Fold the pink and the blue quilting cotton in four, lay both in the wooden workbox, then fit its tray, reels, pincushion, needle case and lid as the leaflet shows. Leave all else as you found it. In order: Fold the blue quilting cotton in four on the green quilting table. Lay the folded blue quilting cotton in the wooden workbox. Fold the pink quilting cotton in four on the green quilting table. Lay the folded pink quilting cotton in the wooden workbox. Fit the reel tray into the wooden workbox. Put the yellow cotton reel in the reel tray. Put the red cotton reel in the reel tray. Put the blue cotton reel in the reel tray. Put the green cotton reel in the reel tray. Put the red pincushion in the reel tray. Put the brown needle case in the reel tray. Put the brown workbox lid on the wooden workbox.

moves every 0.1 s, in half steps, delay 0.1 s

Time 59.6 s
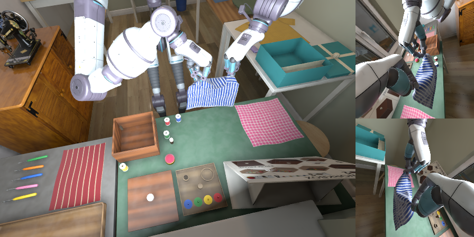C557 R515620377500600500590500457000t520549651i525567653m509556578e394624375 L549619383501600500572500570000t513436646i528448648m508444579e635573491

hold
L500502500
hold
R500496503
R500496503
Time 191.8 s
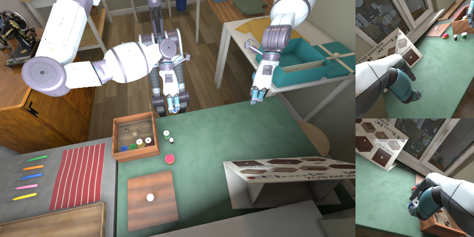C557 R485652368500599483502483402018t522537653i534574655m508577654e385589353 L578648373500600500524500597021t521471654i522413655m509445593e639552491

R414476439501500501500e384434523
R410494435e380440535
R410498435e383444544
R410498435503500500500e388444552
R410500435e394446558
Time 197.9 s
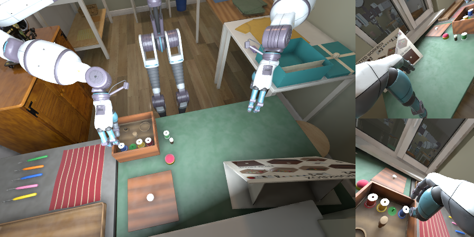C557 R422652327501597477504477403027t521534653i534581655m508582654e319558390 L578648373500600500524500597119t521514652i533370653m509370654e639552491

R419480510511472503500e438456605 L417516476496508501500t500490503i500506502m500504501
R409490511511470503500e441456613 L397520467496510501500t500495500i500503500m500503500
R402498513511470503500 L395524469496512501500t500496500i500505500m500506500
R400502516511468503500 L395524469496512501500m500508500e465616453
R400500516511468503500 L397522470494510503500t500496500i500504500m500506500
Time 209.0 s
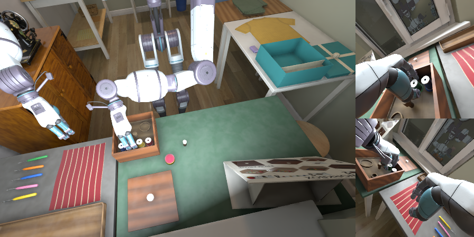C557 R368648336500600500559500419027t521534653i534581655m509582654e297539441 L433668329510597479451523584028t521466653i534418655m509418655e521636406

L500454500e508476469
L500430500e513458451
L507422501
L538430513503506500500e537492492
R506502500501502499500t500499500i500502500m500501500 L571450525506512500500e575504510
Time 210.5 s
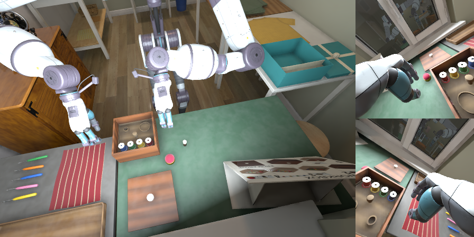C557 R406648329501600500514500401038t521529653i534587655m509588654e306550412 L480648346504599486479515597028t521466653i534418655m509418655e576626415

R606502482500538503500t500499500i500501500m500501500 L603500535507520501500e620446575
R606500482501538501500t500496500i500504500m500504500 L603500535507518501500e616438579
R607500480501538501500t500499500i500500499m500501500 L603500535507518501500e612428583
R606502482500538503500t500496500i500504499m500503500 L603500535507518501500e606418589
R606502482500536503500t500499500i500501500m499500500 L603500535507520501500e600410592
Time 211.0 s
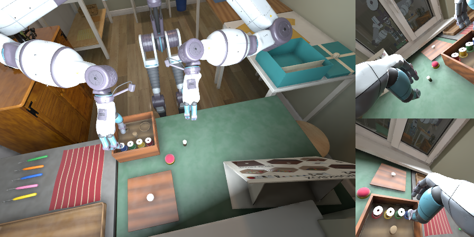C557 R434648323501600500479500402044t521526653i534590654m509591654e327562381 L507648356502600491497509600028t521466653i534418655m509418655e607611435

R606500482500536503500t500496500i500504500m500504500 L603500535507520501500e592402595
R606504482503538503500t500498500i500501500m500501500 L605502537507518501500e582396596
R605502480501538501500t500495500i500504500m500504500 L605498534507518501500
R600508482501538501500t500499500i500501500m500501500 L603500535508520503500
R588520486500538503500t500496500i500504500m500504500e623546456 L603500535508520503500
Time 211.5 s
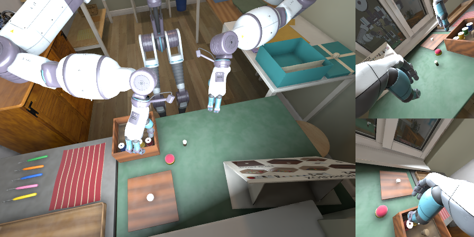C557 R461648318501600500447501415053t521521653i534595654m509595655e359574358 L534648366501600497514503599028t521466653i534418655m509418655e630586459

R575532487500534503500t501495500i500505500m500505500e610542469 L600498533506518503500
R558554490501522501500e585542486 L568498520
R542574492e558542499 L527500507501504501500
R523588494t500499500e535540507
R507588499e520538511
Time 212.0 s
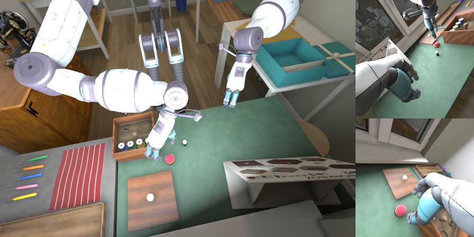C557 R477659316500600501430501428063t522516653i534600654m509600655e384585351 L551648372500600500525500597028t521466653i534418655m509418655e637565476

R500558500e508524508
hold
R500500500
hold
hold
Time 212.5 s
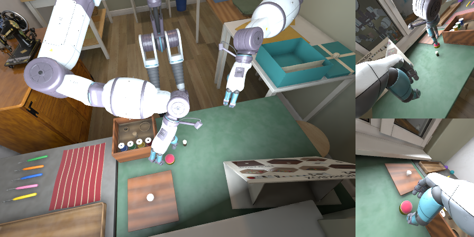C557 R478671315500600500431500428064t522516653i534600654m509600655e387590353 L550648372500600500525500597028t521466653i534418655m509418655e637565476

hold
R507520493
R514538489499500501500
R511550492
R506544497
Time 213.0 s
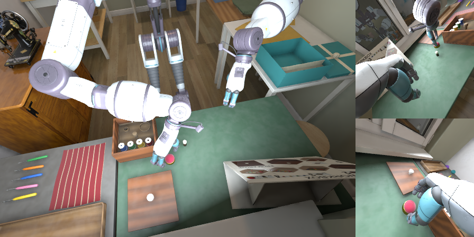C557 R480676314500600500431500428064t522516653i534600654m509600655e389593353 L550648372500600500525500597028t521466653i534418655m509418655e637565476

R500526500e506508503
Re501498499
R499500499
Rt500502500i500498500m500498500
Rt500506500i500495500m500495500
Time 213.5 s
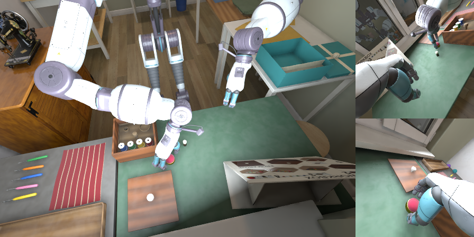C557 R480681314500600500431500428064t522516653i534600654m509600655e391595354 L550648372500600500525500597028t521466653i534418655m509418655e637565476

Rm500495500
Ri500495500m500495500
Rt500504500i500495500m500495500
Ri500495500m500495500
Rt500503500i500495500m500495500
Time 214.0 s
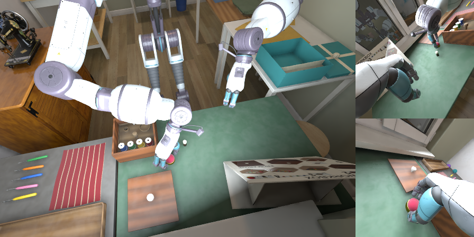C557 R480681314500600500431500428051t522522653i534593654m509593655e391595354 L550648371500600500525500597028t521466653i534418655m509418655e637565476

Rt500504500i500496500m500495500
Ri500496500m500495500
Rt500504500i500496500m500495500
Rt500499500i500496500m500500499
Ri500496500m500501500
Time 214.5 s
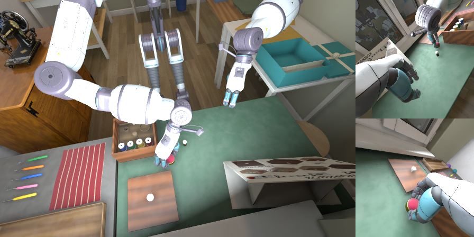C557 R480681314500600500431500428040t522526653i534586654m509586655e391595354 L550648371500600500525500597028t521466653i534418655m509418655e637565476

Rt500501500i500501500m500499500
Rt500509499i500499500m500496500
Rt501514498i499496499m500493498
Rt500510498i499496499m500495498
Rt500510498i499495499m500494498
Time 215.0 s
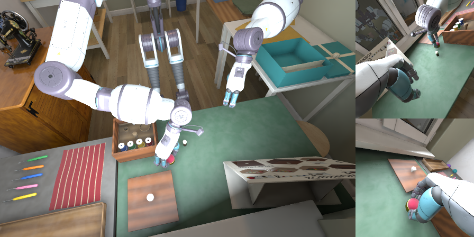C557 R480681314500600500431500428038t522527653i534585655m509586655e391595354 L550648371500600500525500597028t521466653i534418655m509418655e637565476

Rt500511498m500493498
hold
Rt501512498i500495499
hold
R501492501t501513498
R501452501i499495499
R500410500i499494499e484462484
R496386504t501514497m499492497e479448482
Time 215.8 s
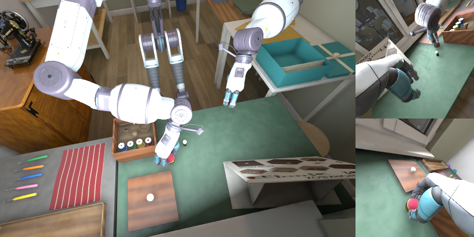C557 R480677314500600500431500428037t522527653i534584655m509586655e390594354 L550648371500600500525500597028t521466653i534418655m509418655e637565476

R490388513t501516497i499493498m499491497e476452484
R473402533501500499500e459442487
R455422554504498499500e445416484
R438450571506496497500e431420496
R426476582507496496500e419456516
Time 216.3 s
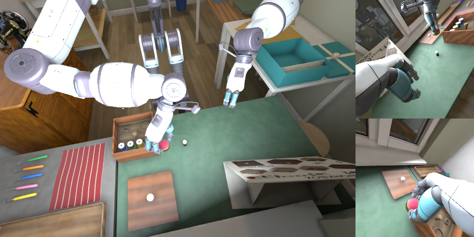C557 R475651320501600500431500427037t522527653i534584654m509586654e380578350 L550648371500600500525500597028t521466653i534418655m509418655e637565476

R422496589507496496500e414488532
R424500588507494496500e415496540
R424508588508494497500e417498544
R426520585508496497500e421504548
R441534568506496497500e438510542
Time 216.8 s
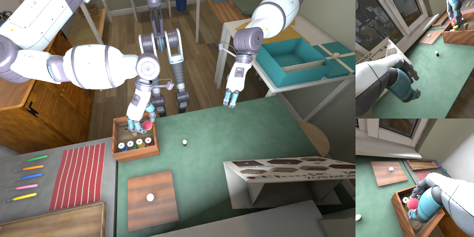C557 R458648340505600503435506424037t522527653i534584654m509586654e358572358 L550648371500600500525500597028t521466653i534418655m509418655e637565476

R456548549e459516535
R475564531e482526524
R490562513e496524513
R497544506
hold
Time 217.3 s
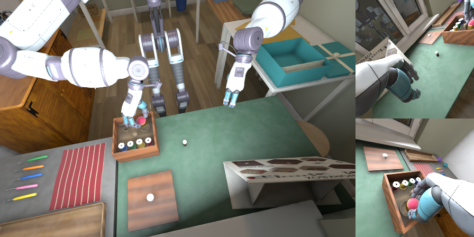C557 R446661354506600506437509423037t522527653i534584654m509586654e349577366 L550648372500600500525500597028t521466653i534418655m509418655e637565476

hold
hold
hold
hold
R507508496501498499500
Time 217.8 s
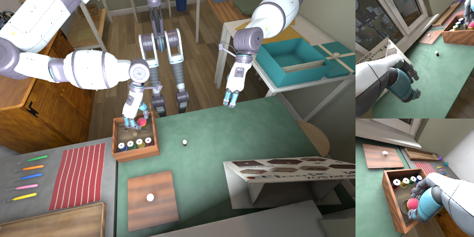C557 R445663354506600507437509423037t522527653i534584654m509586654e349578366 L550648372500600500525500597028t521466653i534418655m509418655e637565476

R513518493
R510520496503498500500
R504516499
R499508499
R497506497
